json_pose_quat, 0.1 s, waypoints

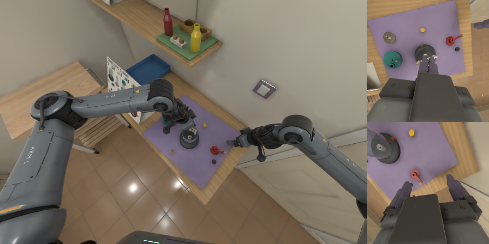R 455 -246 1065, 26 17 -95, 56 -83 0, 94. L 481 0 1129, 22 -34 -91, -84 -54 0, 6. Base. Camera 221 8 1684, 43 6 -90, 13 -99 0
{"right": {"position": [0.455, -0.246, 1.065], "rotation": [0.045, -0.945, -0.288, -0.151], "gripper": 0.094}, "left": {"position": [0.481, 0.000, 1.129], "rotation": [0.099, 0.859, -0.468, 0.183], "gripper": 0.006}, "base": [0.000, 0.000, 0.000]}

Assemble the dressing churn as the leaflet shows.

{"right": {"position": [0.455, -0.247, 1.065], "rotation": [0.047, -0.945, -0.287, -0.152]}, "left": {"position": [0.481, 0.000, 1.114], "gripper": 0.000}, "base": [0.000, 0.000, 0.001]}
